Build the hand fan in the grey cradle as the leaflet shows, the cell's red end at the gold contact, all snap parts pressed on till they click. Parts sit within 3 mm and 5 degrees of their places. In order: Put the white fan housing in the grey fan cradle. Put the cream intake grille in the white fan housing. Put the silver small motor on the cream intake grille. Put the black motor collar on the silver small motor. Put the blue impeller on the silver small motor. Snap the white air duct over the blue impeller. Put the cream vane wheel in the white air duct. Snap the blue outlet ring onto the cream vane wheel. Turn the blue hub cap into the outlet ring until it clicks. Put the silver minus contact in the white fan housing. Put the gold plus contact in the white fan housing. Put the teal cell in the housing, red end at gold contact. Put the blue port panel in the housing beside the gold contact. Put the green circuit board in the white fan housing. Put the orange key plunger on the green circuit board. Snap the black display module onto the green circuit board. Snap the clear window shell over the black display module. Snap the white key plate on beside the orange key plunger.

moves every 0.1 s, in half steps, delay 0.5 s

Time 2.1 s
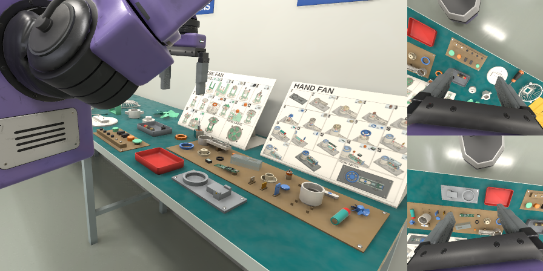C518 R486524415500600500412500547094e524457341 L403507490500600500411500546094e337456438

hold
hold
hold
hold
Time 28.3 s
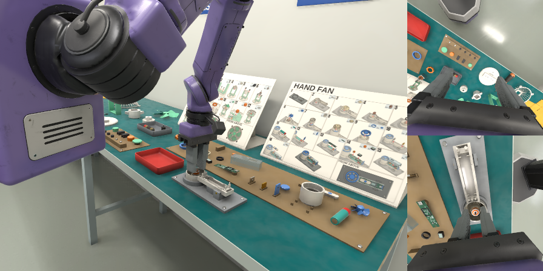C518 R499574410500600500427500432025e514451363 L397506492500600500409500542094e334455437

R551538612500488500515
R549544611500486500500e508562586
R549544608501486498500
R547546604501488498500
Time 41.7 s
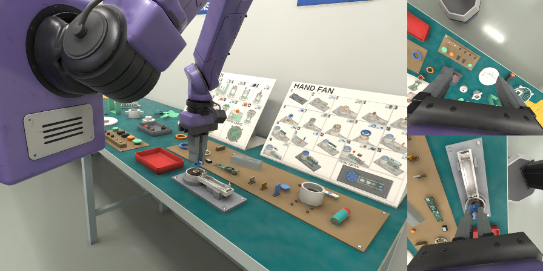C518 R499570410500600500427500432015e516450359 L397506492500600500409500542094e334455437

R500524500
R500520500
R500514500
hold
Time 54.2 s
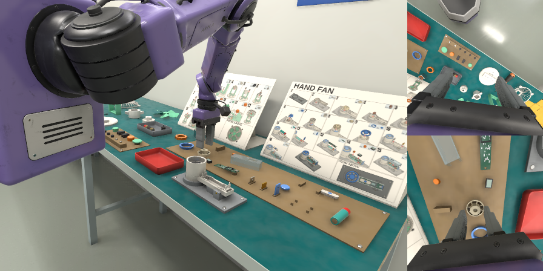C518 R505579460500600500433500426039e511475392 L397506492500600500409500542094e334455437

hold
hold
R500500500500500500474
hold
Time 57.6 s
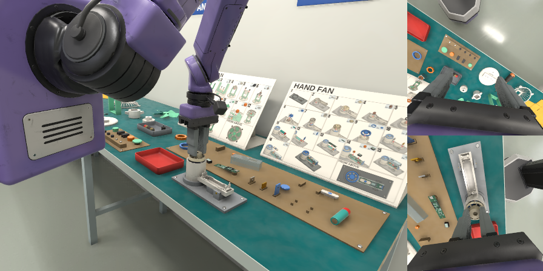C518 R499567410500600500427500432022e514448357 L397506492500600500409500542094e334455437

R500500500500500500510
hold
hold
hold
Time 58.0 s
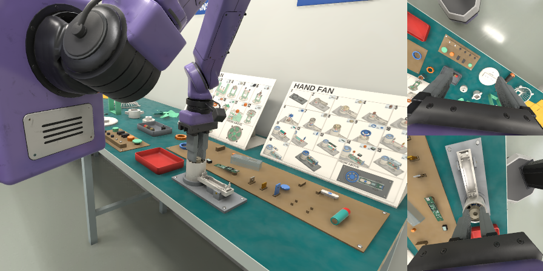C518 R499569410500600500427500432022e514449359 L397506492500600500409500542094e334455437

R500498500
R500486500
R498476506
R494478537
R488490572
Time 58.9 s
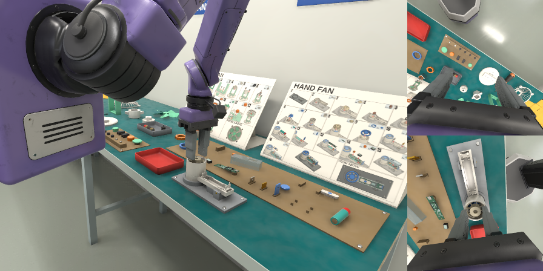C518 R499566412500600500427500432032e514449358 L397506492500600500409500542094e334455437

R479522617
R480522618
R479520620e462560578
R480522618e457564575
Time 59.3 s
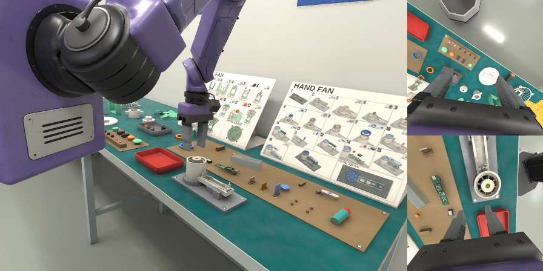C518 R495568433500600499427499432067e512455373 L397506492500600500409500542094e334455437

R481522614
R482524605
R488522580
R492522553
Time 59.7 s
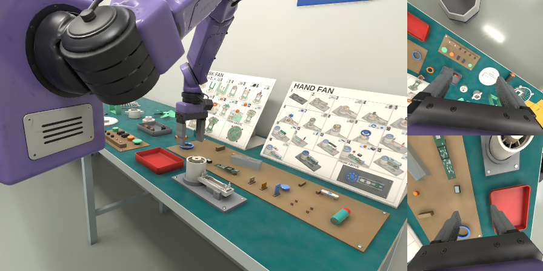C518 R492572452500600499427499432067e507465388 L397506492500600500409500542094e334455437

R496514527
hold
hold
hold
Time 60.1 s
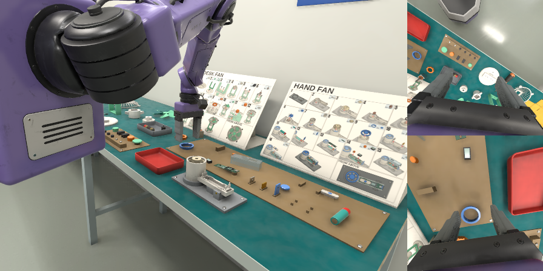C518 R489576471500600499427499432067e500478399 L397506492500600500409500542094e334455437

R502516501
R502530501
R500536500
R500530500
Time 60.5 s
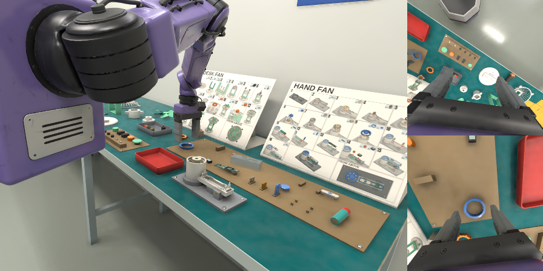C518 R488578474500600500427500432067e498481401 L397506492500600500409500542094e334455437

R500518500
hold
hold
hold
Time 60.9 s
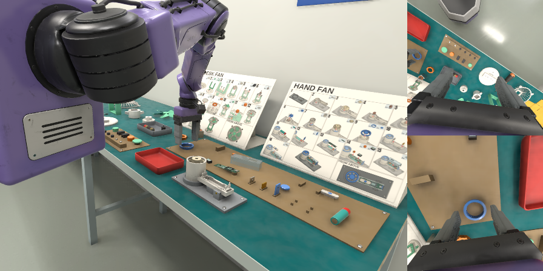C518 R488582474500600499427500432067e498484402 L397506492500600500409500542094e334455437

R500500500500500500474
hold
hold
hold
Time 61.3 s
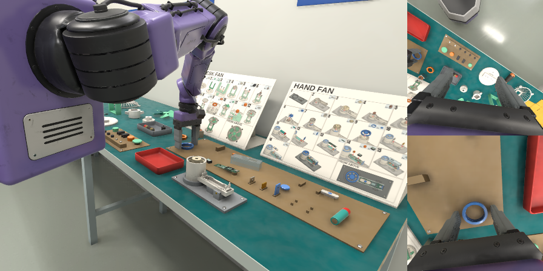C518 R488584474500600500427500432067e498485403 L397506492500600500409500542094e334455437

R501492498
R501478498
R504464481
R508458447
R514458414
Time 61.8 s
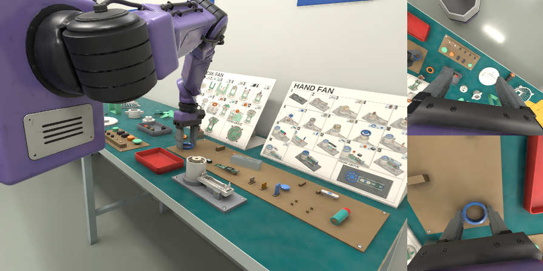C518 R488584474500600500427500432053e498486403 L397506492500600500409500542094e334455437

R517460392
R518462383e537416426
R519464379e534422421
R518466381e529430417
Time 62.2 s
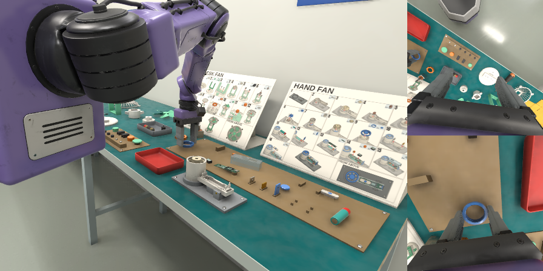C518 R489579470500600500427500432053e500480400 L397507492500600500409500542094e334455437

R518466381e527436414
R521466380
R521466380
R520470382
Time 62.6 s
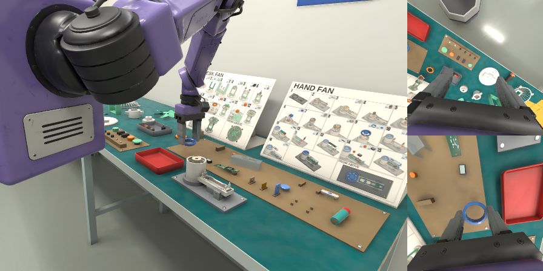C518 R492573453500600501427501432053e508464387 L397506492500600500409500542094e334455437

R519474386
R516484404
R511500432
R506510460
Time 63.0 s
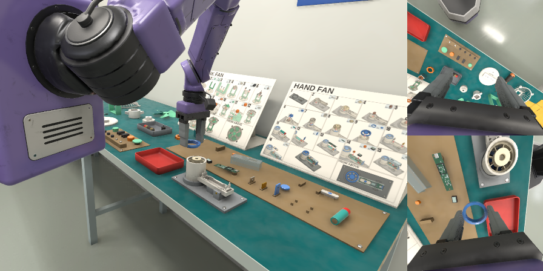C518 R495567432500600501427501432053e512453370 L397506492500600500409500542094e334455437

hold
R502504494
hold
hold
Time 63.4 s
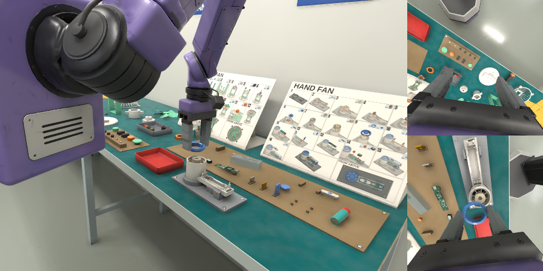C518 R499562413500600501427500432053e515448355 L397506492500600500409500542094e334455437

hold
R500508500
R500516500
R500524500
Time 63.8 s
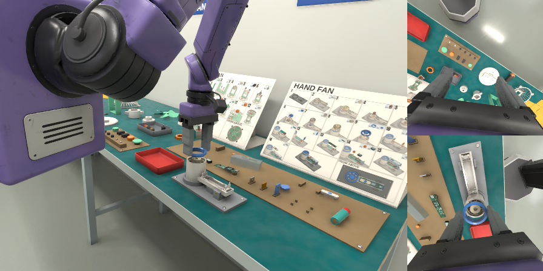C518 R499564410500600500427500432053e515448354 L397506492500600500409500542094e334455437

R500526500
R500524500
R500522500
R500518500
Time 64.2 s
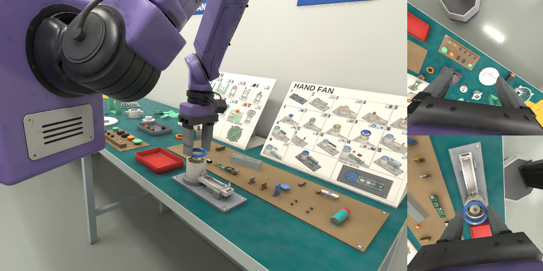C518 R499564410500600500427500432053e515448355 L397506492500600500409500542094e334455437

R500522500
R500524500
R500520500
R501514498
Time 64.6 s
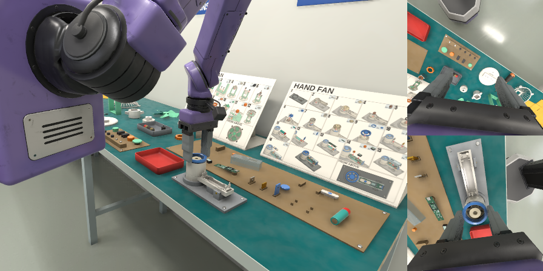C518 R499569410500600500427500432053e515449358 L397506492500600500409500542094e334455437

R501506498
R501500498
R500496500
R500494500
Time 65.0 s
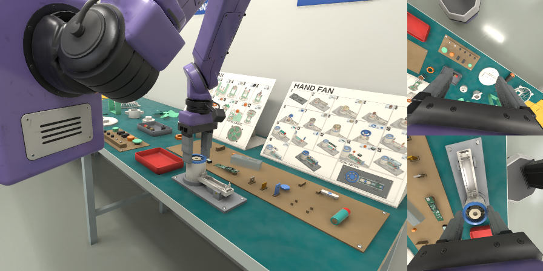C518 R499569410501600500427500432053e515450359 L397506492500600500409500542094e334455437

hold
hold
R500494500500500500510
R500494500500500500508
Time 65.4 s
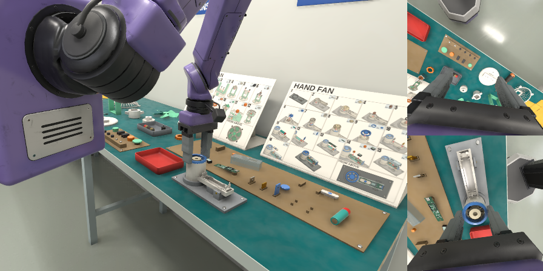C518 R499569410500600500427500432053e515450358 L397507492500600500409500542094e334456437

R498494499
R498484499
R506468499500496500500e497488473
R537466496500484500500e510496458
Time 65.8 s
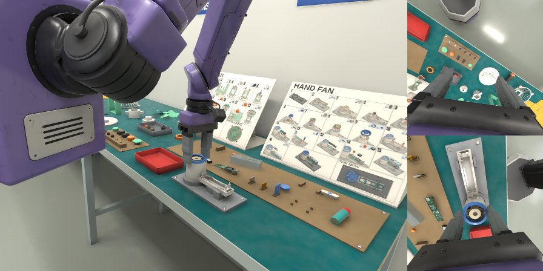C518 R499569410500600500427500432063e515450358 L397506492500600500409500542094e334455437

R572476495500470500500e527510451
R601494492500460500500e541524453
R615508493500454500478e545532461
R621516492500452500500e542536468
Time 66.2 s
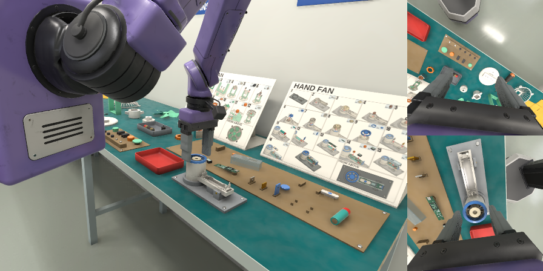C518 R499566410500600500427500432061e515448356 L397506492500600500409500542094e334455437

R621516492498452499500e540538472
R619516491498452499500e536540476
R619516491500452497500e535540481
R621516492501452498500e532540486
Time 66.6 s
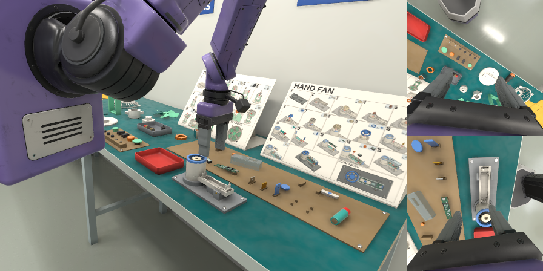C518 R514563409500600500444500417046e521452347 L397506492500600500409500542094e334455437

R619518493501452498500
R611530492500454497500
R598544493500460497500
R568552494500472497500
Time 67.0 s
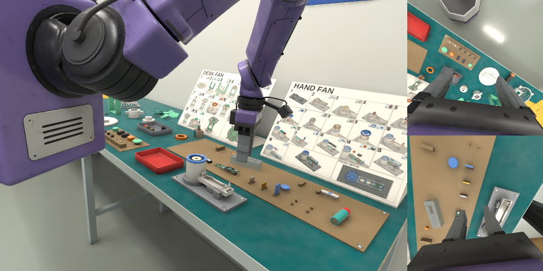C518 R536566408499600500471500404039e528459342 L397506492500600500409500542094e334456437

R538548498
R516532499
R504516501500498500500
hold
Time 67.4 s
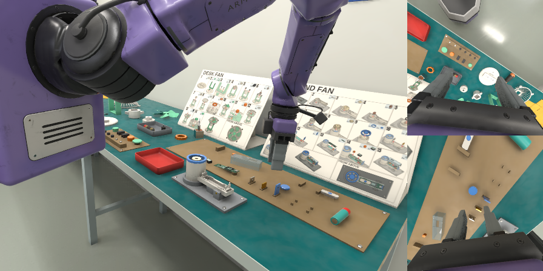C518 R556571406500600500499500400039e534467342 L397506492500600500409500542094e334455437

R500500500
hold
R500502500
R500516500
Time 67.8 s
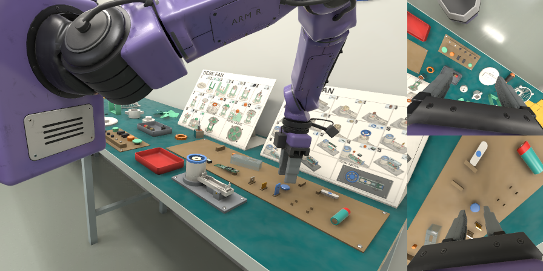C518 R561577406500600500505500400039e536472344 L397506492500600500409500542094e334455437

R500530500
R501534498
R500530500
R500518500
hold
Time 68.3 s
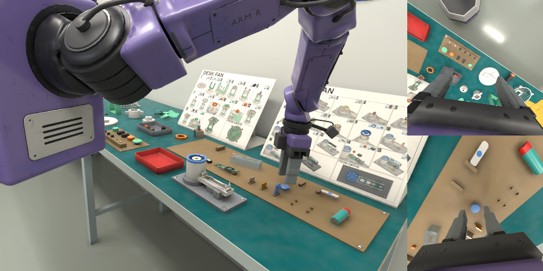C518 R561578406500600500505500400039e536472344 L397506492500600500409500542094e334455437

hold
hold
R498500499501500498474
hold
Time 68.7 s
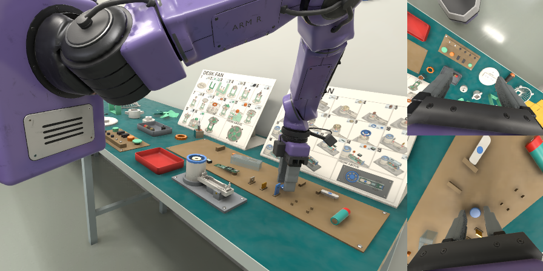C518 R561584406500600499505500400039e538475346 L398506492500600500409500542094e334455437

hold
hold
R500492500
R500478500
R480464501500508500500
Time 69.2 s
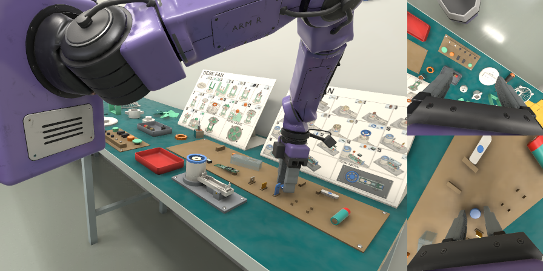C518 R560584406500600500506500400023e538475346 L397506492500600500409500542094e334455437

R446456504499522502500
R416456505499534502500
R398460506499542502500e468444504
R392464507500544500500e464444509
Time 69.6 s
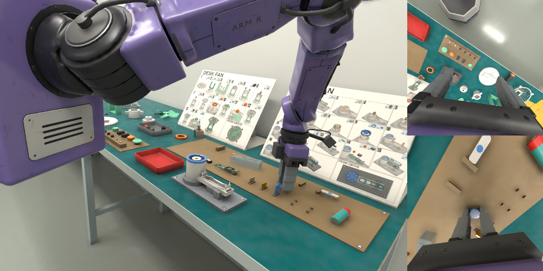C518 R561583406501600500505500400023e537474345 L397506492500600500409500542094e334455437

R389466505500546500500
R389466505499546502500
R389466505499546502500
R388466507499544502500
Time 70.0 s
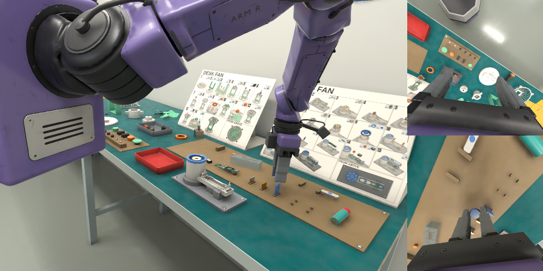C518 R548575407500600500488500401023e533467343 L397506492500600500409500542094e334455437

R389466508499544502500
R389468508499544502500
R391470506502544501500
R406482505502538501500e460470526
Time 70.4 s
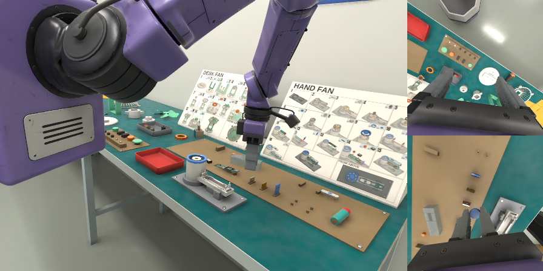C518 R528569408501600500460500408023e527457346 L397506492500600500409500542094e334455437

R432498503500528503500e470480528
R459508503500516503500e483492525
Re495500514
hold
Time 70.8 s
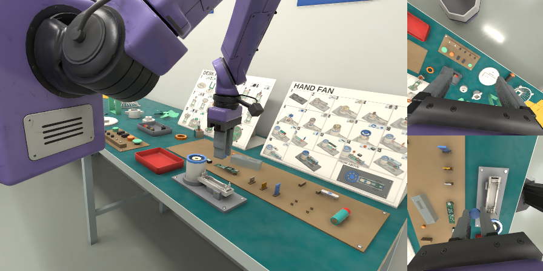C518 R509563409501600500437500423023e519450349 L397506492500600500409500542094e334455437

R500500500500500500500
R500500500
hold
R499506502
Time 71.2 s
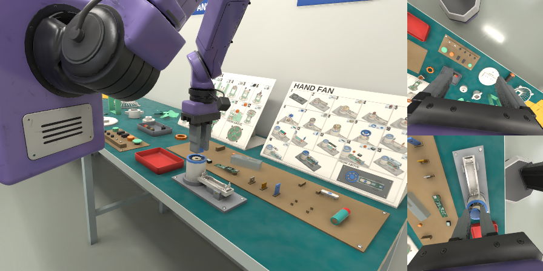C518 R499563409500600500427500432023e515448353 L397506492500600500409500542094e334455437

R502516501
R500522500
R500522500
R500516500
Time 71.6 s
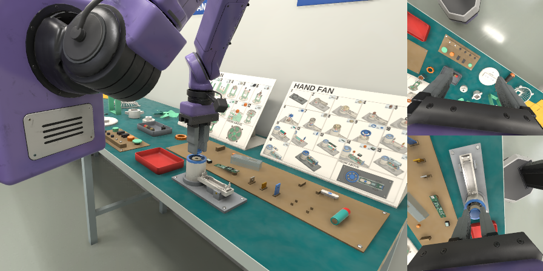C518 R499563409500600500427500432023e515448354 L397506492500600500409500542094e334455437

hold
hold
hold
hold
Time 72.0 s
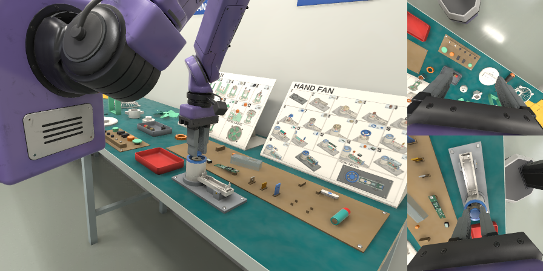C518 R499566410500600500427500432023e515449356 L397506492500600500409500542094e334455437

R500500500500500500510
R500500500500500500506
hold
hold
R500496500
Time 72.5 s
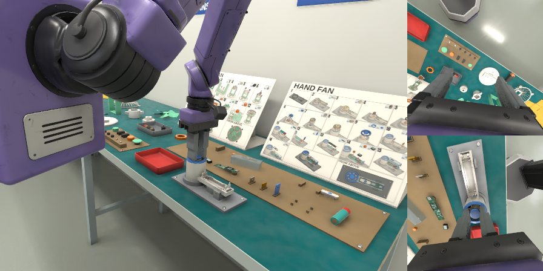C518 R499567410500600500427500432023e515449357 L397506492500600500409500542094e334455437

R500492500
R500488500
R500488500
R500490500
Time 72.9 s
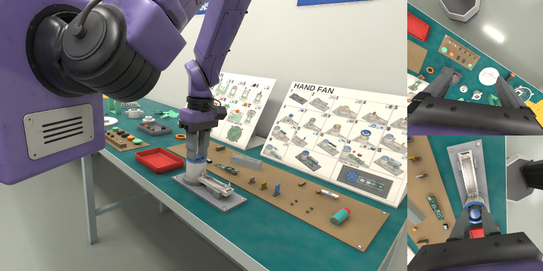C518 R499567410500600500427500432029e515449357 L397506492500600500409500542094e334455437

R500494500
hold
hold
R500500500500500500484
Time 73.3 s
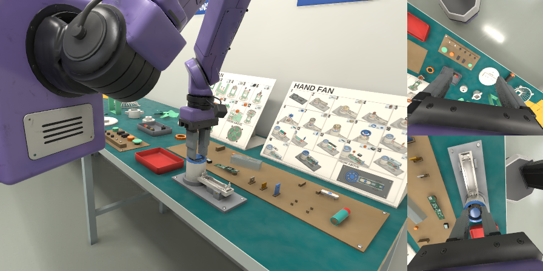C518 R499566410500600500427500432029e515448356 L397506492500600500409500542094e334455437

hold
hold
hold
hold
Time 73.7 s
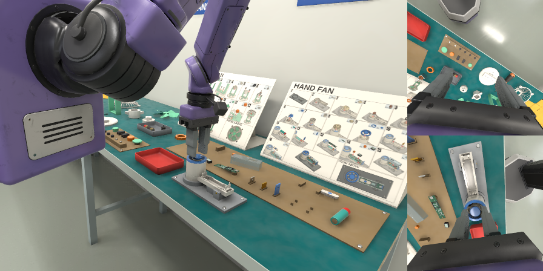C518 R499565410500600500427500432029e515448355 L397506492500600500409500542094e334455437

R500506500
R500514500
R500520500
R500520500
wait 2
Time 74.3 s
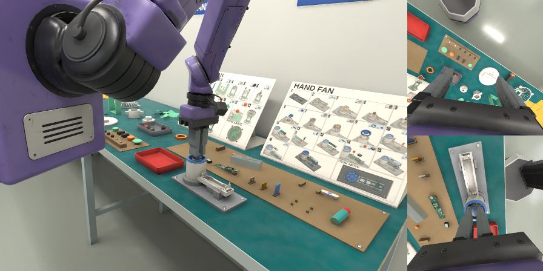C518 R499565410500600500427500432013e515448355 L397506492500600500409500542094e334455437

R501508498
R501504498
R501502498
hold
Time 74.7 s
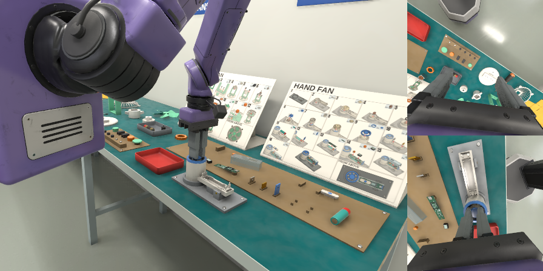C518 R499567410501600500427501432013e515449357 L397506492500600500409500542094e334455437

hold
R501488498
R508478499
R536482501
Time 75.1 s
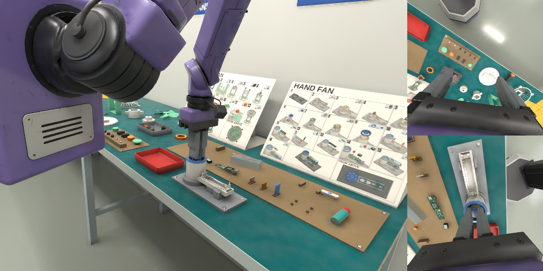C518 R499567410500600500427500432013e515449357 L397506492500600500409500542094e334455437

R572496502
R601514502
R615524503500498500519
R618530502
R618532502
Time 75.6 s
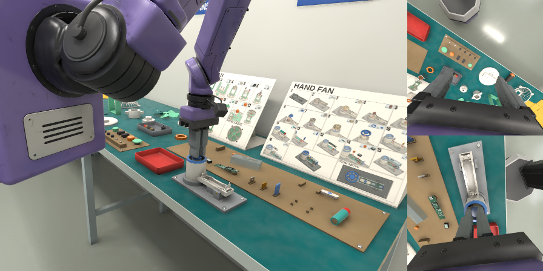C518 R500565410500600500427500432013e516449354 L397506492500600500409500542094e334455437

R613534503500498497500
R601536502
R574536503
R543534501500498500500
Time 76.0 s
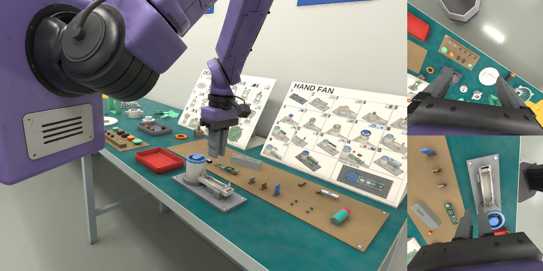C518 R518567410499600500427500431032e523454350 L397506492500600500409500542094e334455437

R519522501
hold
R502502501501500498500
hold
